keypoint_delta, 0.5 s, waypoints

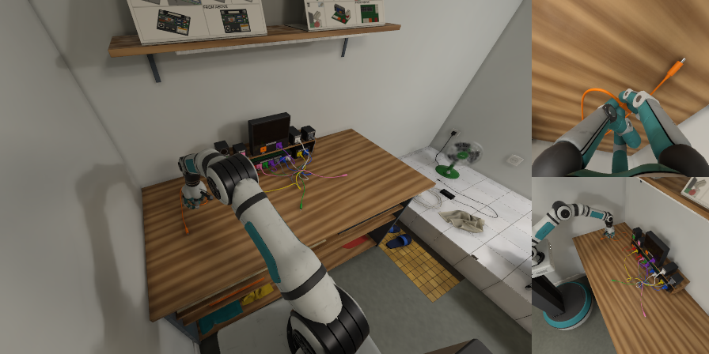R -328 771 634, -11 99 -1, -99 -11 -5, 26, tips 0 28 99, 9 -3 147, 11 14 147, -11 14 148, -9 -3 148. Base. Camera 835, 0 68 73, 100 0 0

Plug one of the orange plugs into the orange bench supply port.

R629484560464498510503495546t500500501i490504494m490495495r510496496l509503494 B500500500
